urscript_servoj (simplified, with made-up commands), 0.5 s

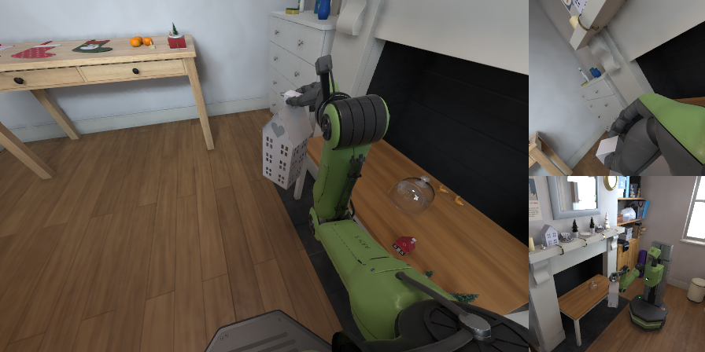R joints 48 13 139 -113 82, 549 -208 378, 83 42 -37, 48 -88 8, 20, tips 15 27 124, 25 61 126, 6 62 125, -10 43 56. Torso joints 274. Base. Head -14 45. Camera 130 -20 562, 69 -17 -70, -25 -97 0
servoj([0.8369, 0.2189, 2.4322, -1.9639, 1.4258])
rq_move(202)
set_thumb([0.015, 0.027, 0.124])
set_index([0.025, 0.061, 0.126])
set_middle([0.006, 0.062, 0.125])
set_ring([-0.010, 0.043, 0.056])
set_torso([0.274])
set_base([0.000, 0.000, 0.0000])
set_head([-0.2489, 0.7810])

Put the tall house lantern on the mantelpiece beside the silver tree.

servoj([0.8404, 0.2214, 2.4347, -1.9693, 1.4263])
rq_move(242)
set_thumb([0.022, 0.064, 0.107])
set_index([0.020, 0.041, 0.117])
set_middle([0.005, 0.049, 0.119])
set_ring([-0.010, 0.042, 0.056])
set_base([-0.097, 0.012, -0.2641])
set_head([-0.2476, 0.7793])
